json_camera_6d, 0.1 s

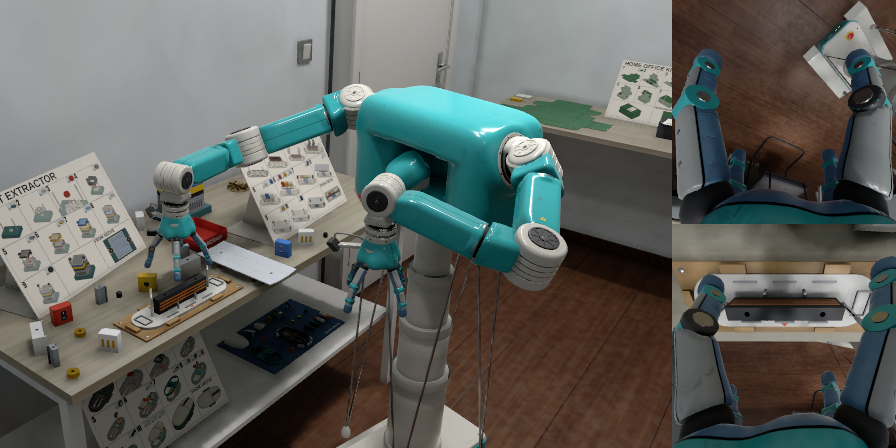R -375 91 1674, -4 91 41, 99 -3 17, 126, tips 0 -71 124, 87 0 115, 0 71 124, -88 0 115. L 78 141 1377, -4 91 42, -65 -34 68, 126, tips 0 73 123, 73 0 123, 0 -73 123, -73 0 123. Base. Camera 912, 4 -91 -41
{"right": {"position": [-0.375, 0.091, 1.674], "rotation": [-0.167, -0.406, 0.899, 0.985, -0.033, 0.168], "gripper": 0.126, "thumb": [0.000, -0.071, 0.124], "index": [0.087, 0.000, 0.115], "middle": [0.000, 0.071, 0.124], "ring": [-0.088, 0.000, 0.115]}, "left": {"position": [0.078, 0.141, 1.377], "rotation": [-0.755, 0.243, -0.609, -0.655, -0.339, 0.676], "gripper": 0.126, "thumb": [0.000, 0.073, 0.123], "index": [0.073, 0.000, 0.123], "middle": [0.000, -0.073, 0.123], "ring": [-0.073, 0.000, 0.123]}, "base": [0.000, 0.000, 0.000]}

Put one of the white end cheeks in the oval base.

{"right": {"position": [-0.375, 0.091, 1.674], "rotation": [-0.167, -0.406, 0.899, 0.985, -0.033, 0.168], "gripper": 0.126, "thumb": [0.000, -0.073, 0.123], "index": [0.095, 0.000, 0.110], "middle": [0.000, 0.073, 0.123], "ring": [-0.096, 0.000, 0.109]}, "left": {"position": [0.078, 0.141, 1.377], "rotation": [-0.755, 0.244, -0.609, -0.655, -0.339, 0.676], "gripper": 0.126, "thumb": [0.000, 0.073, 0.123], "index": [0.073, 0.000, 0.123], "middle": [0.000, -0.073, 0.123], "ring": [-0.073, 0.000, 0.123]}, "base": [0.000, 0.000, 0.000]}
